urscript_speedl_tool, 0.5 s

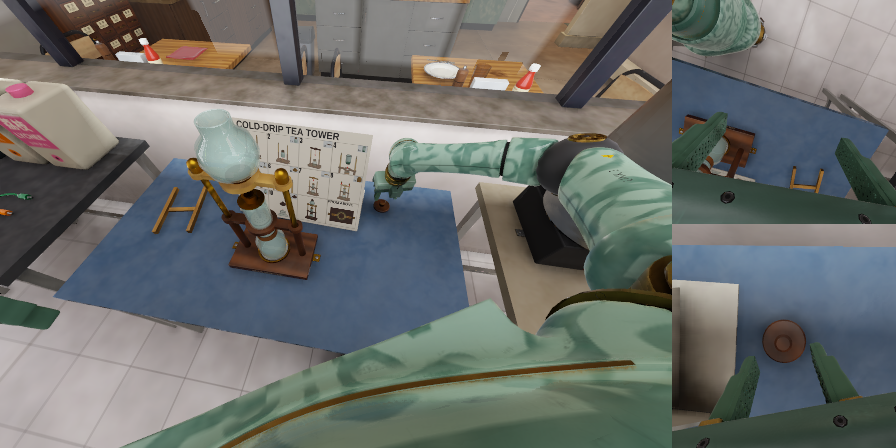R 165 556 493, -2 96 27, 100 -1 9, 52. L -387 262 58, -1 100 1, -100 -1 7, 110. Base. Camera 635, 0 83 56, 100 0 0

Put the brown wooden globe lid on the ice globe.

speedl(in_tool([0.002, -0.002, 0.081, 0.01, 0.00, 0.01]), a=5) # right
rq_move(134) # right
speedl(in_tool([0.000, 0.000, 0.000, 0.00, 0.00, 0.00]), a=5) # left
rq_move(0) # left
set_base([0.000, 0.000, 0.000])
